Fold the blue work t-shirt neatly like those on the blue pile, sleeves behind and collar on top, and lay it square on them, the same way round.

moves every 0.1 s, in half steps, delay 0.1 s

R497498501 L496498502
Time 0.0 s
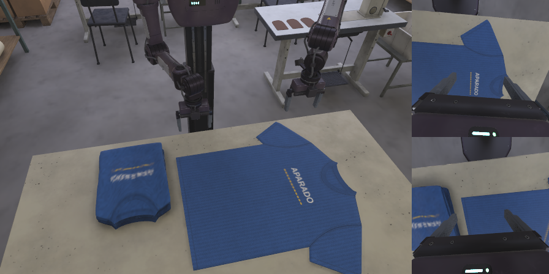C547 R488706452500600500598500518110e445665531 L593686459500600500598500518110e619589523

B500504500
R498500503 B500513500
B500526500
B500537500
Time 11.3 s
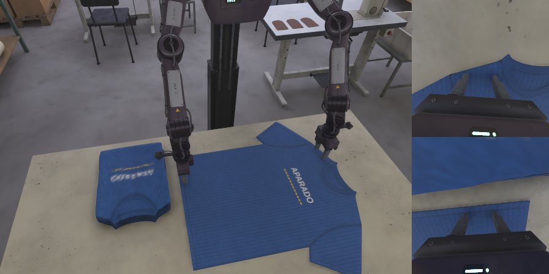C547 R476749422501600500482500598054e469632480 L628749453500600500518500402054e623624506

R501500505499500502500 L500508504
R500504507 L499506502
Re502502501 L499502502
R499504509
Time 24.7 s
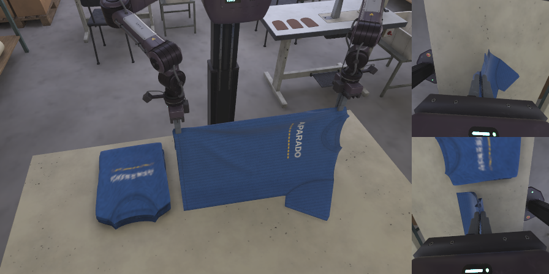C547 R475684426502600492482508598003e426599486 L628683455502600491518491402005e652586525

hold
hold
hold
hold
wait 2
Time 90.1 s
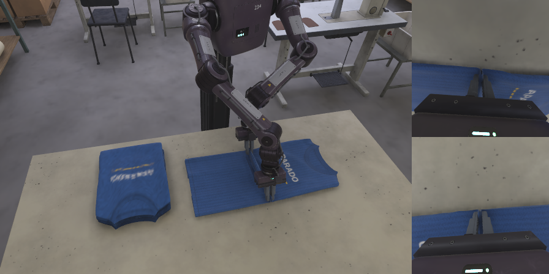C547 R563749395508594467403501477008e505644454 L549749454508594466598500522009e603659518

R498478504 L503478503
R500468503 L501470504
R500462503 L501466504
R499462506 L500462503
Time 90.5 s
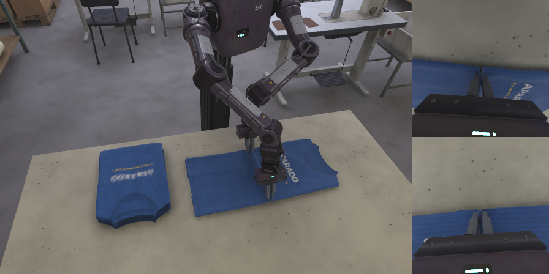C547 R562744395508594467403500477008e502641453 L549744454508594466598500522008e604658517

R500460503 L500462503
R500460503 L500460503
R500458503 L503458503e504478492
R500456503 L503456503
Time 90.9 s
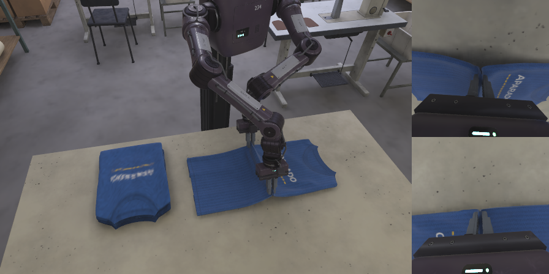C547 R562736395508594467403500477008e499636451 L549736454508594466598500522008e605656517

R500454503 L500456503
R501454504 L498454504
R500454503 L500454503
R498454504e499474498 L501456502
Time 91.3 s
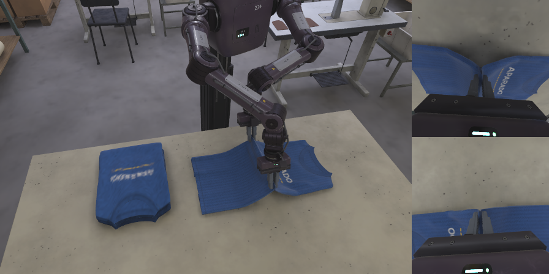C547 R562726395508594467403500477008e497631451 L549726454508594466598500522008e606651515

R500456503 L500458503e500468490
R501458504 L500458503e500454487
R501460504 L501460504e500450487
R500464503 L501464504e502456490
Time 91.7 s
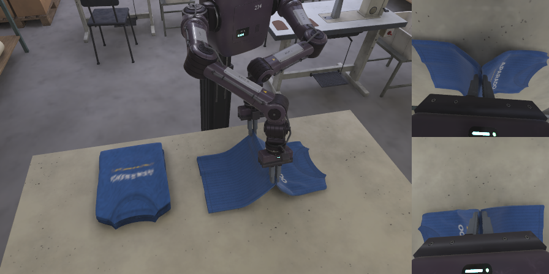C547 R562717395508594467403500477008e495625450 L549717454508594466598500522008e607644513

R500466503 L500466503e498458491
R501468504 L501470502e501462494
R501472504 L503474503e499466496
R500476503 L501476504e500474497
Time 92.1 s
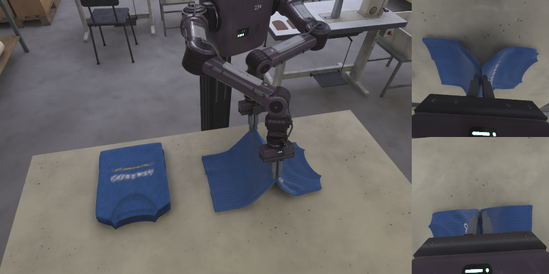C547 R562710395508594467403500478008e494622450 L549710454508594466598500522008e607635511

Le499488498
R500494503 L500494503
hold
hold
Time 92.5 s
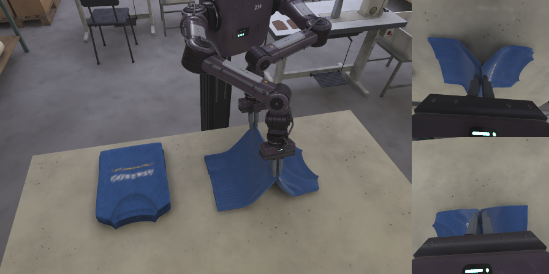C547 R562708395508594467403500477008e493620450 L549708454508594467598500522008e607631511

hold
hold
R502498506
R502496506
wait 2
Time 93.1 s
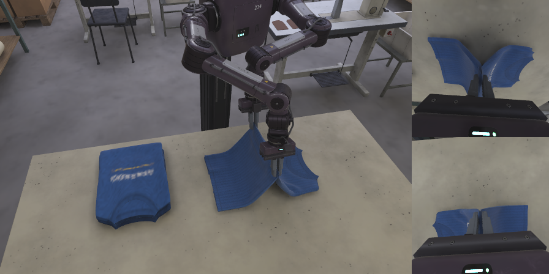C547 R562708395508594467403500477008e494620450 L549708454508594467598500522008e607631511

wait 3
R501496504 L501496504
R501488504e508496501 L501488504e500488500
R501472504e508482501 L501472504e498474501
R501456504e507466499 L500456503e500462500
R500446503e508456501 L500448503e498452501
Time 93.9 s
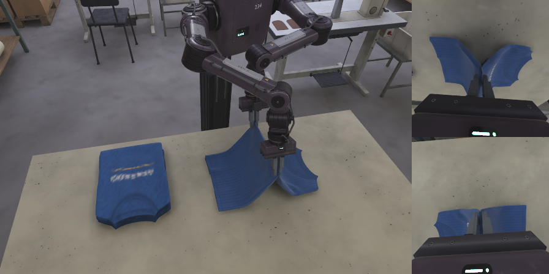C547 R563705395508594467403500477008e493618450 L549705454508594467598500522008e607629511

R498448504e508456501 L501448504e498452501
R500450503e508458501 L501452504e500456500
R500460503e508466501 L500460503e500466500
R501468504e508472501 L501468502e498472501
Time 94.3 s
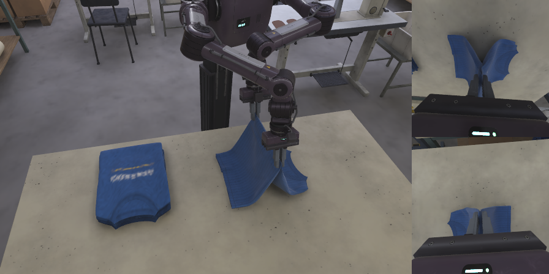C547 R562694395508594467403500478008e493607450 L549694454508594466598500522008e607618511

R501466504e510470500 L500466503e500468500
R501464504e508470501 L501464504e498464501
R501464504e508470501 L501464504e498468501
R499470506e510470500 L501470504e500470500
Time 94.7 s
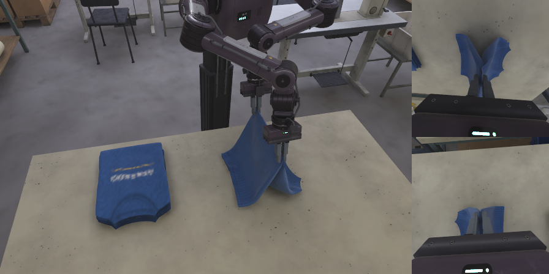C547 R563687395508594467403500477008e493600450 L549687454508594467598500522008e607611511

R500482503e510480500 L501482504e500478500
hold
hold
hold
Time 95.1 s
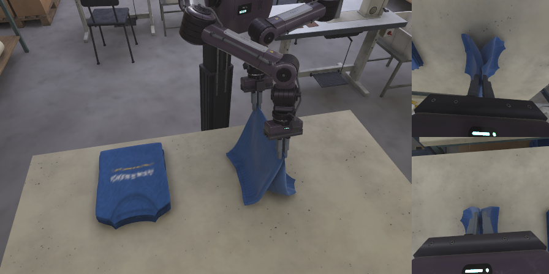C547 R562683395508594467403500477008e494595450 L549683454508594467598500522008e607606511

hold
hold
hold
hold
R500482503 L501484504e499480498
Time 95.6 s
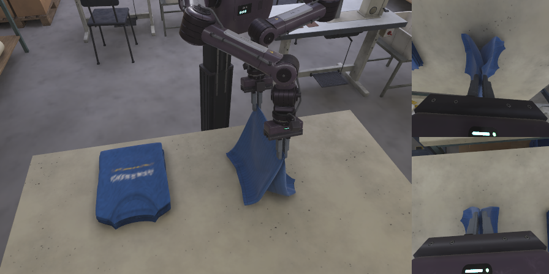C547 R562683395508594467403500477008e494595450 L549683454508594467598500522008e607606511

R500466503498502501500 L501470504e496460498
R498462504 L499464506e497454500
R498466507 L499466506e498458501
R501464504 L498466504e497454503
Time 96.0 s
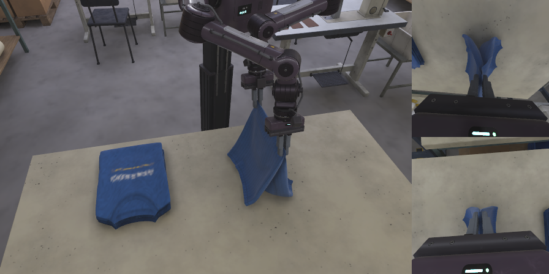C547 R562679395507594466402500478008e493593451 L549680454508594467598500522008e607599511

R501468504 L501468504e494458502
R500468503 L503466503e497470503
R500468503 L500468503e501476504
R500468503 L500468503e499470506
